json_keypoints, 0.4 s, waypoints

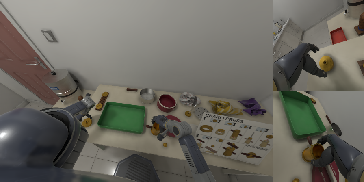R 384 -28 97, 0 0 -100, 63 77 -1, 63, tips 16 6 124, 24 84 125, 6 83 125, -10 41 56, -22 42 51. L 249 524 78, 0 0 -100, 53 -85 0, 88, tips 15 5 125, 24 -98 126, 6 -99 125, -10 -40 66, -21 -39 59. Base. Head 20 49. Camera 105 29 761, 62 23 -75, 35 -94 0
{"right": {"points": [383.9, -27.5, 216.9, 357.4, -60.0, 97.1, 409.7, 3.9, 96.6], "thumb": [16.2, 6.0, 124.3], "index": [24.1, 83.5, 125.2], "middle": [5.9, 83.5, 125.4], "ring": [-10.3, 41.5, 56.4], "little": [-22.0, 41.5, 51.0]}, "left": {"points": [249.8, 524.5, 198.3, 277.9, 478.3, 78.2, 220.8, 570.5, 78.3], "thumb": [14.8, 5.0, 124.6], "index": [23.7, -97.9, 125.6], "middle": [6.2, -98.8, 125.4], "ring": [-10.2, -40.0, 66.3], "little": [-21.4, -39.0, 59.2]}, "base": [0.0, 0.0, 0.000], "head": [0.354, 0.850]}

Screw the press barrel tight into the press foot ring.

{"right": {"points": [383.7, -28.1, 216.0, 383.0, -74.1, 96.2, 382.9, 16.7, 95.9], "thumb": [14.6, 3.9, 124.3], "index": [24.2, 89.3, 125.4], "middle": [5.9, 89.3, 125.5], "ring": [-10.3, 40.5, 62.4], "little": [-22.1, 40.2, 55.3]}, "left": {"points": [250.1, 524.9, 197.8, 278.3, 478.3, 77.8, 220.9, 570.9, 77.8], "thumb": [14.7, 5.0, 124.6], "index": [23.7, -98.0, 125.6], "middle": [6.2, -99.0, 125.4], "ring": [-10.3, -39.9, 66.3], "little": [-21.1, -39.0, 59.3]}, "base": [-0.1, 0.0, 0.000]}
